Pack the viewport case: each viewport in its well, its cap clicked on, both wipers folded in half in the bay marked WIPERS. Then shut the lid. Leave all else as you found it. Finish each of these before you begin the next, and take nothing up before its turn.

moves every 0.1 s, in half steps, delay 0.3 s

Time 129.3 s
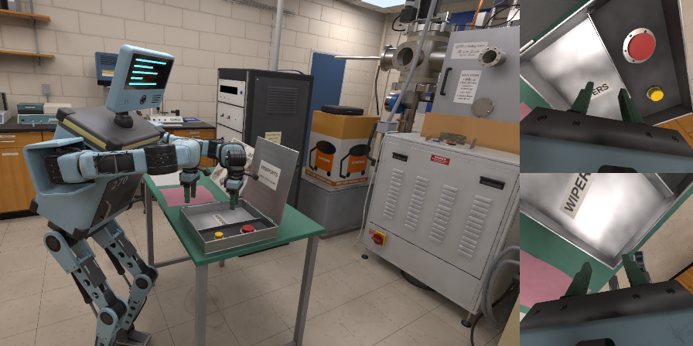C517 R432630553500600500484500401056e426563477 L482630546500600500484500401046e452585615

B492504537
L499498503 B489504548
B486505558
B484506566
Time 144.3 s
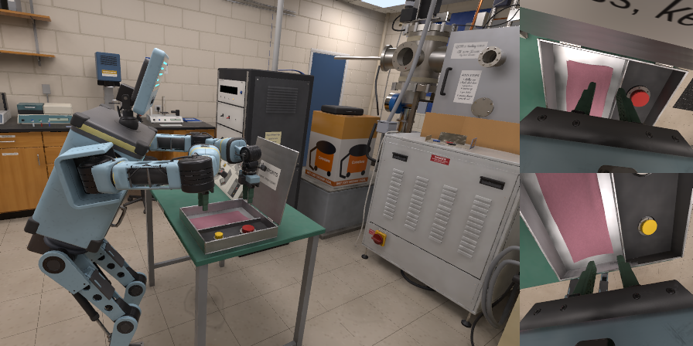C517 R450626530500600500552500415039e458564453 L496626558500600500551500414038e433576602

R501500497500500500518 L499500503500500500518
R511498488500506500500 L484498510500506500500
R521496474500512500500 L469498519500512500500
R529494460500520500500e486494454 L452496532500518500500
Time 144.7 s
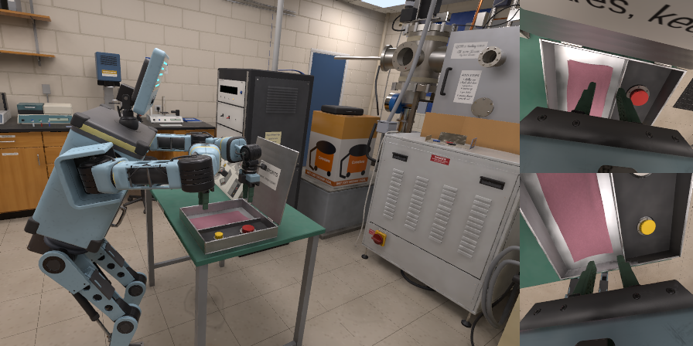C517 R450626530500600500552500415039e458564453 L495626558500600500551500414048e433576603

R537494449500524500500e481492445 L439494538500524500500
R542492443500526500500 L432494541500528500500
R543492441500528500500 L428494544501528502500
R543492441500528500500 L430494543501528502500
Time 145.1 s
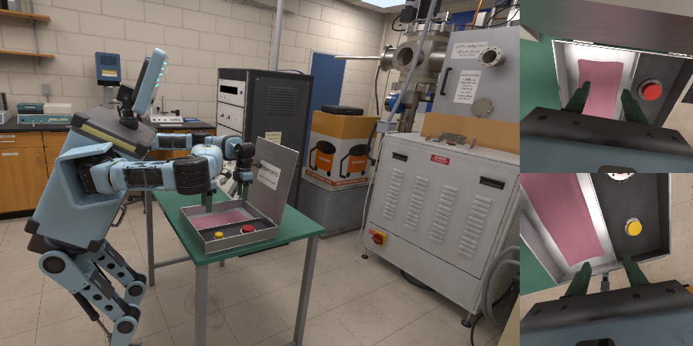C517 R457625521500600500540500408057e456564444 L485625564501600500539500408056e431576617

R540492446500526500500 L436494541501526502500
R533494455500522500500 L446496534501522502500
R525496468500516500500 L460498525501516502500
R513498483 L479498514
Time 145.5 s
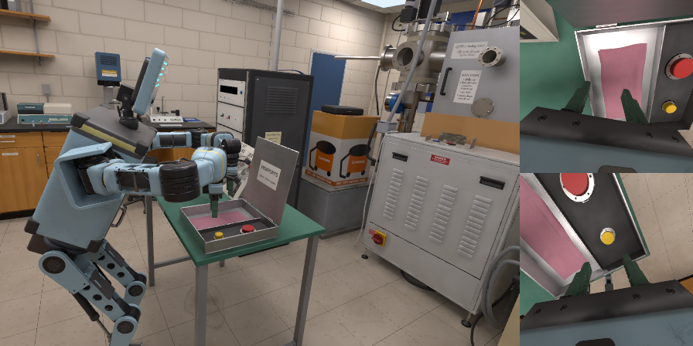C517 R466623509500600500520500402057e450565432 L470623573501600500519500402056e424577634

hold
hold
L502500499500502500500
R500500500
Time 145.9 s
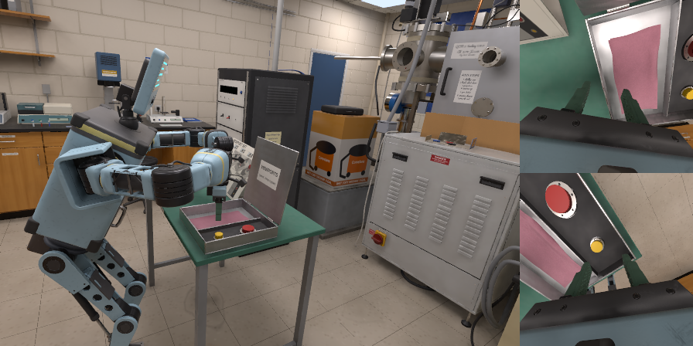C517 R469623504500600501513501401057e449565429 L465623577500600501512500401056e422577639

hold
hold
B500501505
B501503513
B501506522
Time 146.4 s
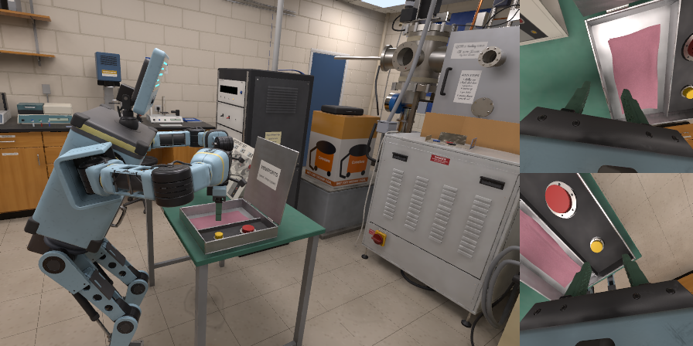C517 R469623504500600500513500401057e449565429 L465623577501600500511500401056e422577639

L499502503 B501508531
B501510540
B502512548
B502513555
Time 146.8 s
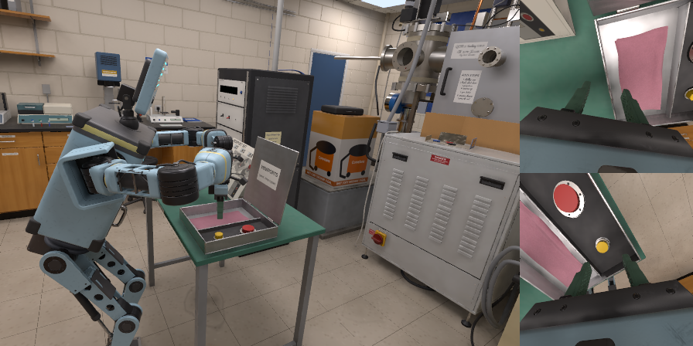C517 R471623512500600501518501402057e455565438 L463623584500600501516501401056e415577645

B502515561
B502516566
B503517571
B503518575
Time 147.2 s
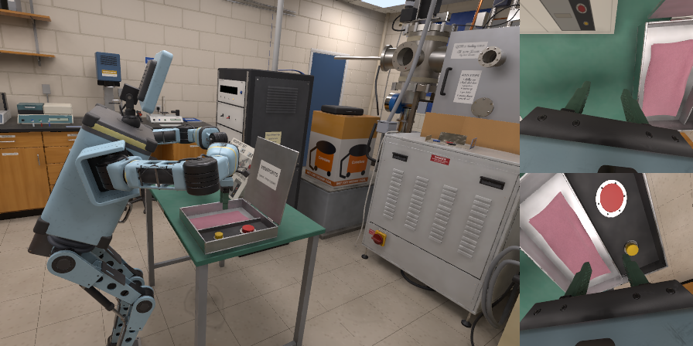C517 R471623536500600500533500405057e468565462 L452623606500600501531500405056e394577660

B502519578
B502520579
B502520579
B503519579
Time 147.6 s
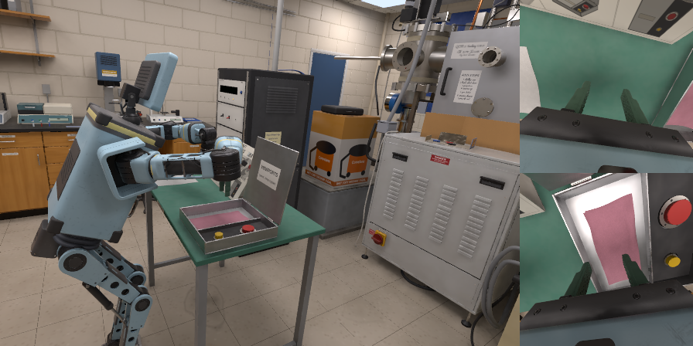C517 R466623571500600500553500415057e479565499 L432623635500600501552500414056e362577675

B503518578
B502518574
B502517570
B502516566
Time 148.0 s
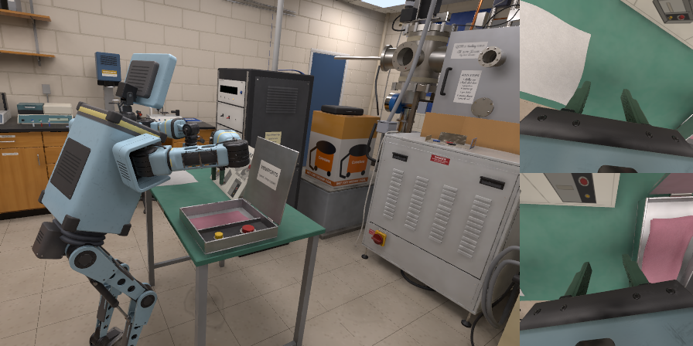C517 R451623607500600500572500431057e482565541 L402623661500600501571500430056e325577682

B502515560
B502513554
B502511546
B502509538
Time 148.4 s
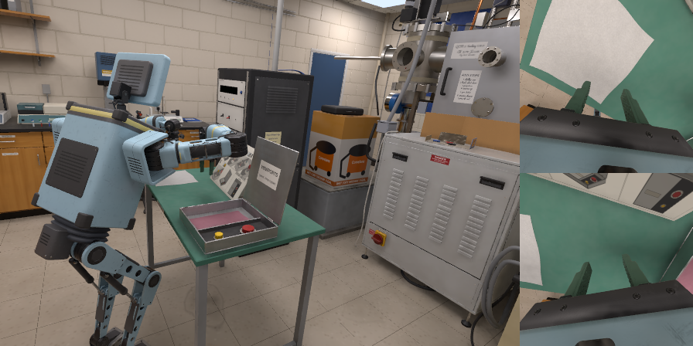C517 R432623634500600500585500448057e476565574 L372623676500600501584500446056e293577681

B501507530
B501505521
B501503512
hold
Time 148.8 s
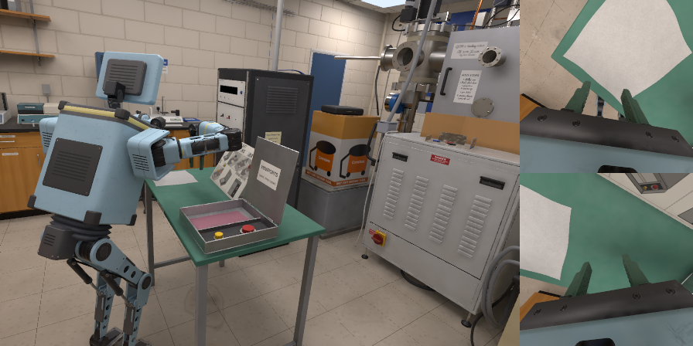C517 R416623649500600500591500460057e469565594 L352623683500600501591500458056e275577677

hold
hold
hold
hold
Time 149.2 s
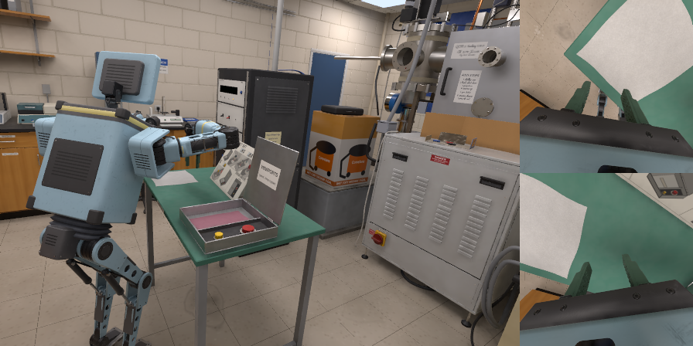C517 R413623652500600500593500462057e468565597 L347623684500600501592500461056e272577677

R496502518500508500500 L506502498500506500500
R492506539499516498500 L513506494497516499500
R481510562499524498500 L511510490497524499500
R471512580500530500500 L506512487500528500500
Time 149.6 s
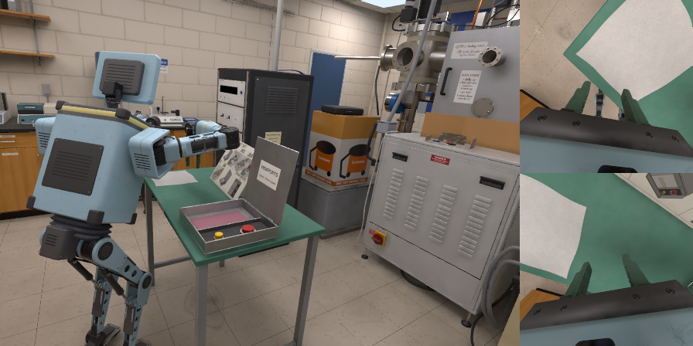C517 R413623653500600500592500462057e467565598 L347623684500600501592500460056e273577677

R466512590500532500500 L504512486500530500500
R466512592500532500500 L504512486500532500500
R466512592503534501500e436500565 L504512486500534500500
R466512592503534501500 L505512483500532500500
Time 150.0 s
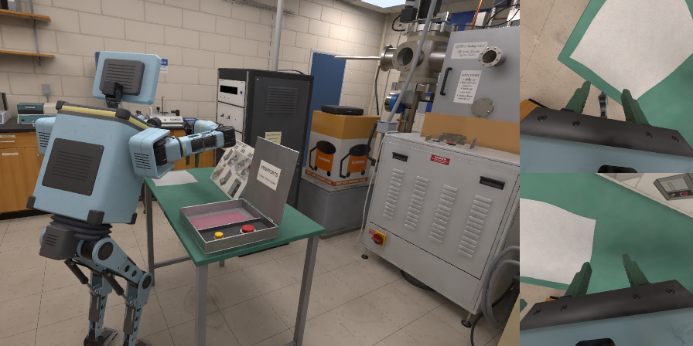C517 R408625667500600499583499444057e458566612 L350625681500600500583500444056e274579677

R468510590502532499500 L505512483500532500500
R468512583500530500500 L504514486500530500500
R476510570500526500500 L503510490500524500500
R482508553502520499500 L504508492500518500500
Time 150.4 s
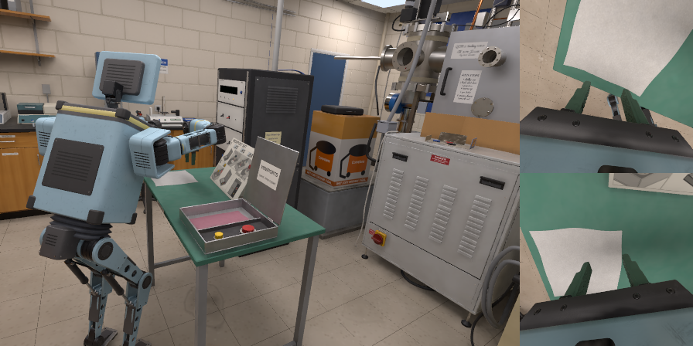C517 R400628688500600500566500425057e442568626 L351628678500600500566500425056e275580677

R492504526502510499500 L502504495500510500500
R498502507
hold
hold
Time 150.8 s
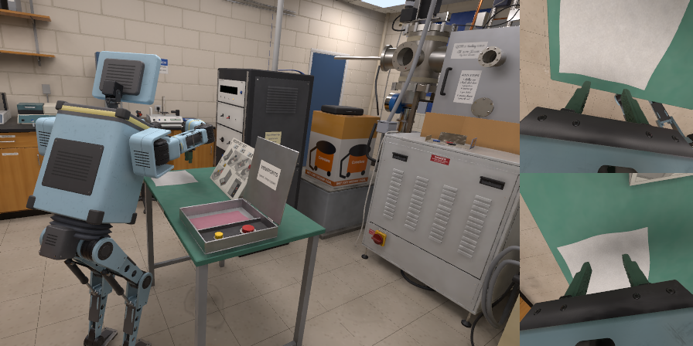C517 R395630701500600499552499415057e431570633 L351630676500600500552500415056e275581677

hold
R503522503 L500520500
R505548507 L501544502
R505572509 L501566504
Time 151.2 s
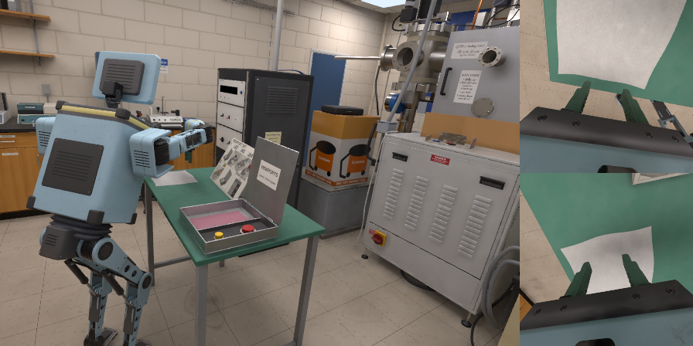C517 R395630702500600500552500415057e431570633 L351630676500600500552500415056e275581677

R508582510 L501578504
R505574507 L501572502
R501558502 L500556500
R502544499 L500542500
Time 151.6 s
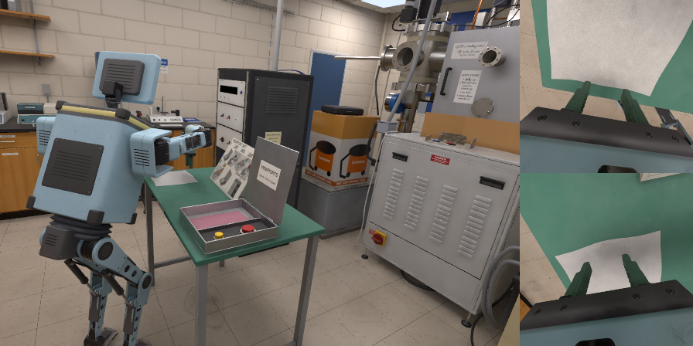C517 R396644703500600500552500415057e429578634 L352644676500600500552500415056e275588676

R500532500 L500532500
R500516500 L500516500
R500510500
L500508500
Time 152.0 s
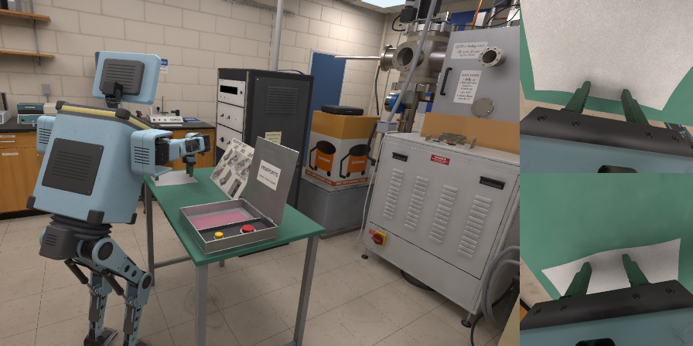C517 R397654704500600500552500415056e428584634 L352653677500600500552500415056e276593675

hold
R500510500500500500490 L500508500500500500490
R500508500500500500490 L500510500500500500490
R500506500500500500490 L500512500501500502490
R501508502501500502490 L498512501501500502490
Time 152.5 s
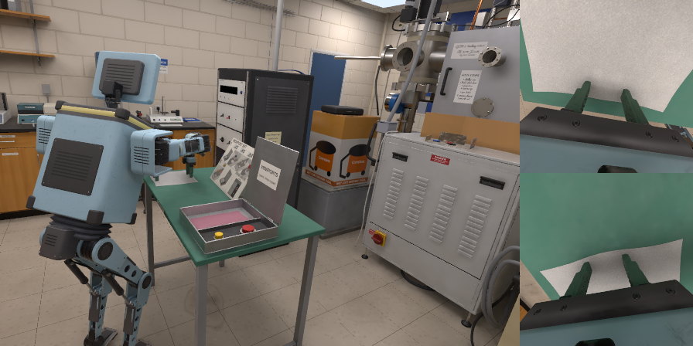C517 R397654704500600500552500415056e428584634 L351653676500600500552500415056e275593675

R501510502501500502490 L497512503500498500490
R499512503500500500490 L498512505500498500490
R499512503500498500490 L497512503501500502490
R499510503500498500490 L497512503501500502490
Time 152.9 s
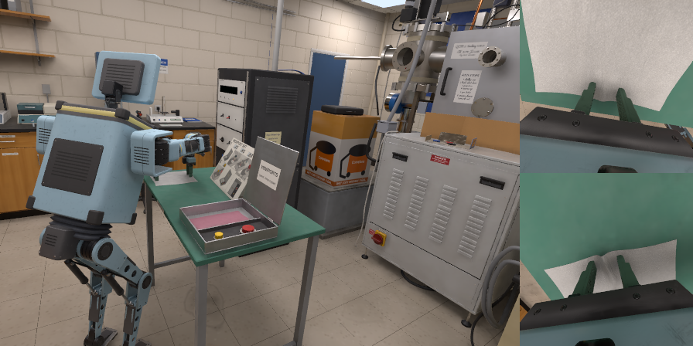C517 R397654703500600500552500414035e428584634 L352653676500600500552500415034e276593675

R499510503500500500490 L497512503500500500490
R499512503501500502490 L497512503500500500490
R499512503501500502492 L497512503501500502492
R501512502500500500495 L499512503501500502494
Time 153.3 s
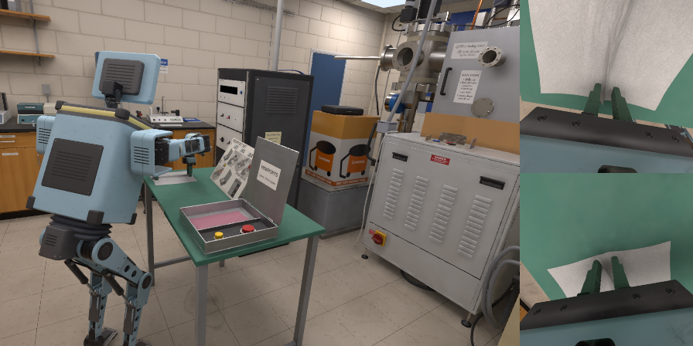C517 R397654703501600500552500415017e428584634 L352653676500600500552500415016e276593675

R499510503 L499510503
R501504502 L498504501
R500498500 L498498501
R500490500 L500492500
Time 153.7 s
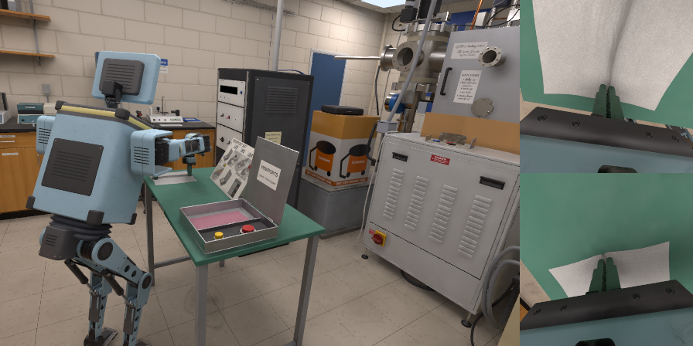C517 R397654703501600501552500415003e428584634 L352653676500600501552500415003e276593675

R500486500 L500486500
R500490500 L499488498
R500496500
hold
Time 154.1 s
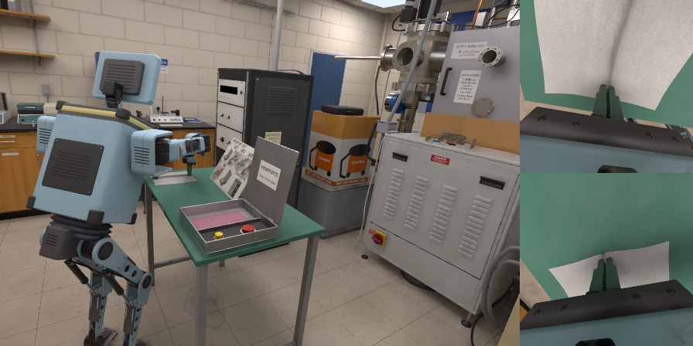C517 R397653704501600501552500415003e429583634 L352652677500600500552500415002e275592676

hold
R498480501498500501500 L497478499
R498456501 L497454499498500501500
R498430501 L497430499
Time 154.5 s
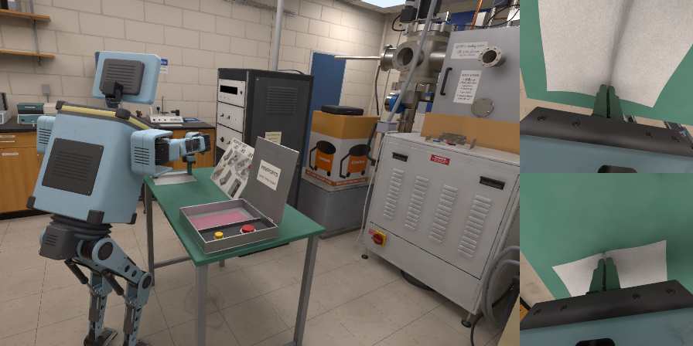C517 R397652704500600501552500415003e429582634 L352651676500600500552500415002e275592676

R500414500 L499414498
R502402499 L500404500
R504404499 L502404499
R515404499500502500500e502446493 L513404500e519442500
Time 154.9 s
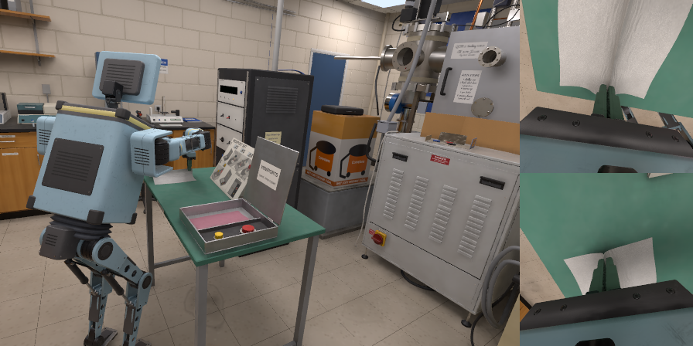C517 R396640704500600500552500415003e429575634 L351639676500600500552500415002e275585677

R528410496498504501500 L525410500501502502500
R550422491498504501500 L544422499501504502500
R564438490500506500500 L559440501500506500500
R563458491500506500500 L557460499
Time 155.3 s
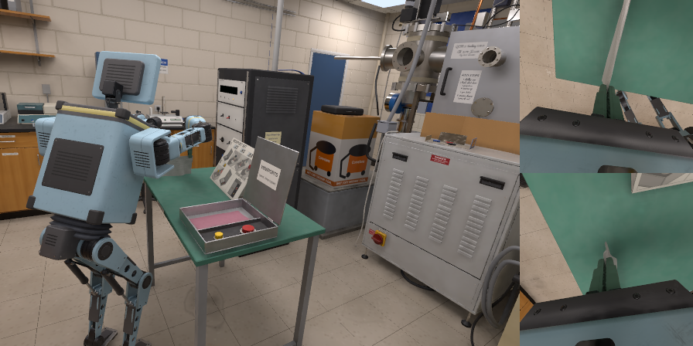C517 R398619704500600500551500414003e430564632 L353617676500600500552500415002e279573676

R549472494500504500500 L544472499500504500500
R525486498 L523484500
R506496500
hold
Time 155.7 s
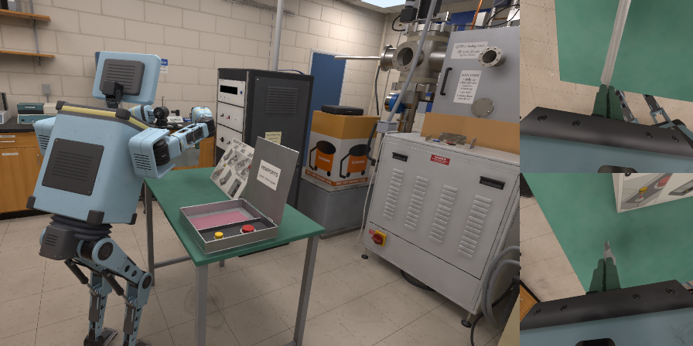C517 R411606702500600499548500412003e436559628 L365605676500600500549500413002e291567674

hold
hold
hold
hold
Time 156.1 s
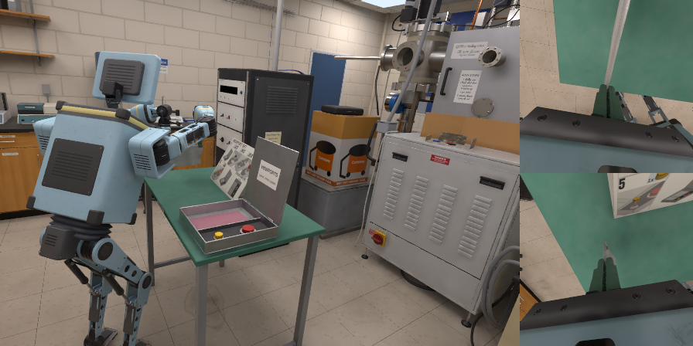C517 R413605701500600499548500412003e436559628 L366604676500600500548500412002e292566674

hold
B498498500
B494495500
B490491500
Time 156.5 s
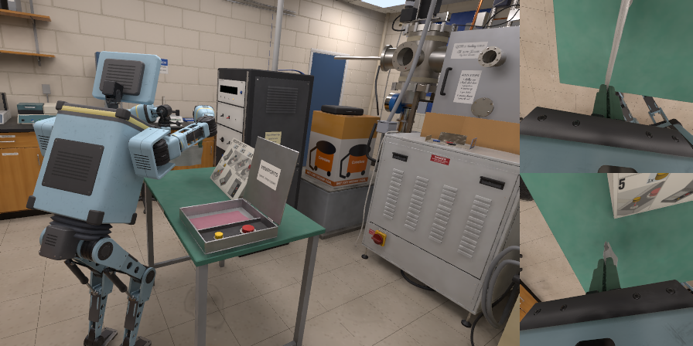C517 R413605701500600499548500412003e436559628 L366604676500600500548500412002e292566674

B486487500
B483484500
B480482500
B476479500
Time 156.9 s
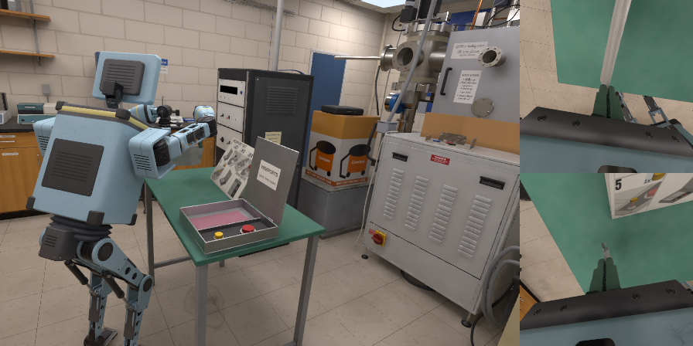C517 R415605698500600499548499412003e438559623 L368604673500600500548500412002e295566669

B473476500
B471473500
B468470500
L502500499 B465468500
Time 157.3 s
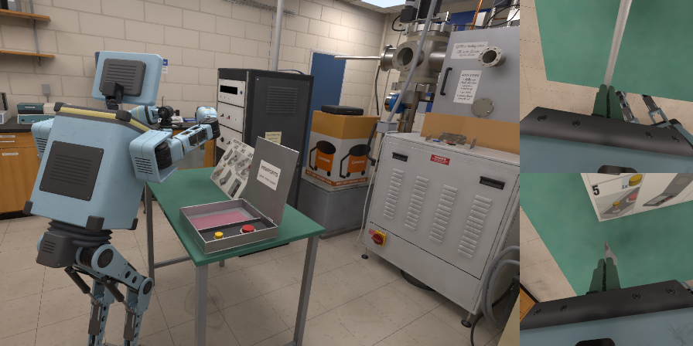C517 R420605686500600499548499412003e444559611 L374604661500600500548500412002e300566657

B463467500
B462466499
R500500500 B460464499
B460463500
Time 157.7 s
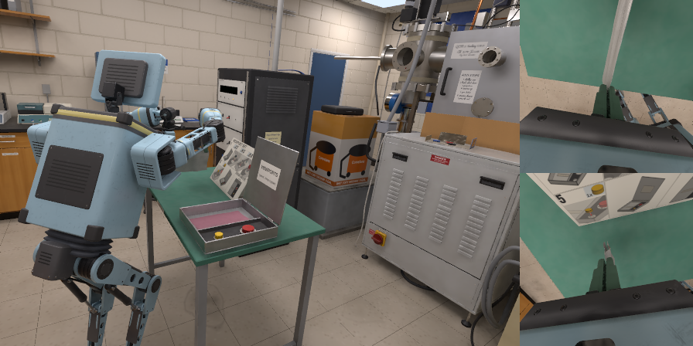C517 R429605668500600499548500412003e453559592 L383604643500600500548500412002e310566638

B459462500
B458462500
B458462500
B459463500
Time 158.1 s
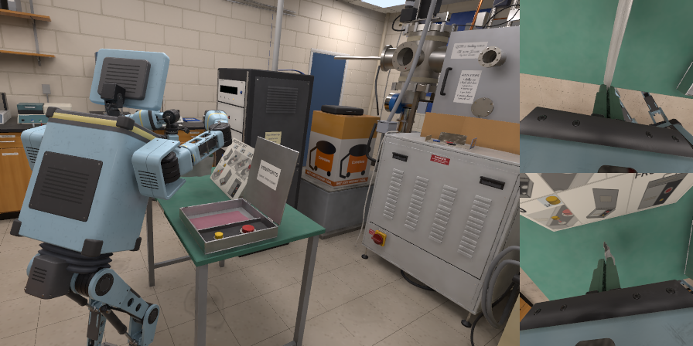C517 R440605646500600499547500412003e464559570 L393604621500600500548500412002e320566616

B459463500
B460464500
B461464500
B463466500
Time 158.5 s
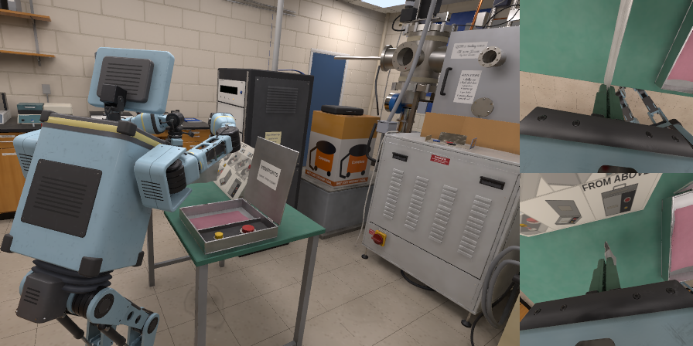C517 R451605623500600500547500412003e475559547 L404604598500600500548500412002e331566594

B465468500
B467470500
B470473500
B473475500
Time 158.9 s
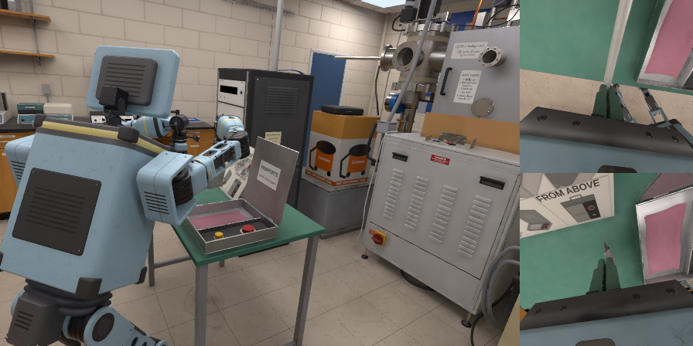C517 R461605602500600500547500412003e485559527 L414604577500600500548500412002e341566573

B476478500
B479481500
B482484500
B486487500
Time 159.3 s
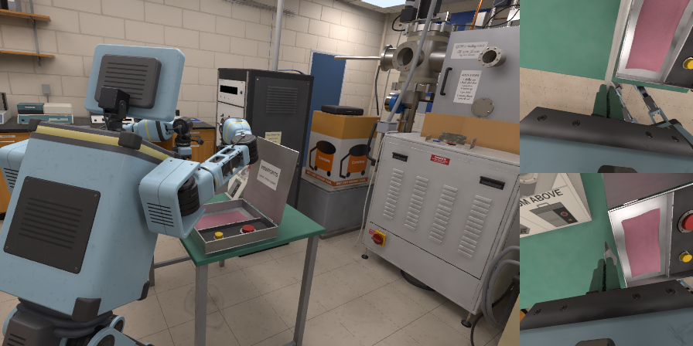C517 R469605587500600500547500412003e492559512 L422604561500600500548500412002e348566558

B490491500
B493494500
hold
hold
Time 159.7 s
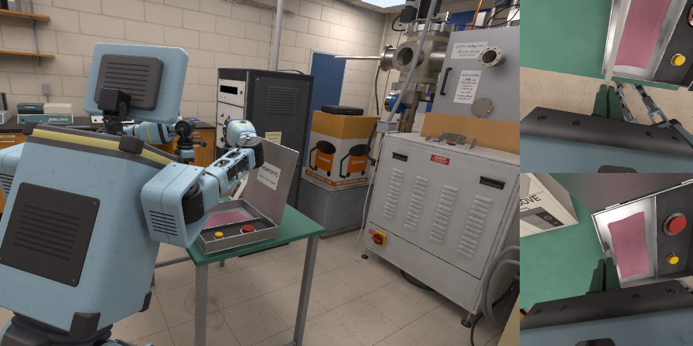C517 R473605577500600500547500412003e496559504 L426604552500600500548500412002e352566550

hold
hold
hold
hold
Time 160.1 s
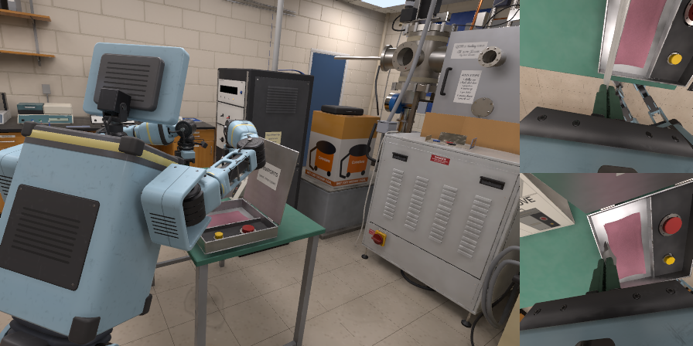C517 R474605576500600500547500412003e496559503 L427604551500600500548500412002e353566549

hold
hold
hold
hold
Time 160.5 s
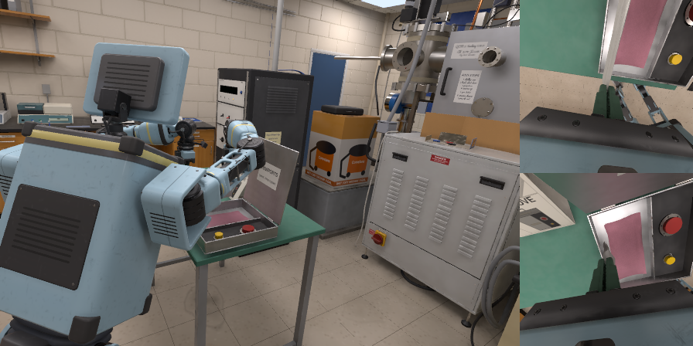C517 R474605576500600499547500412003e496559503 L427604551500600500548500412002e353566549

hold
hold
hold
hold
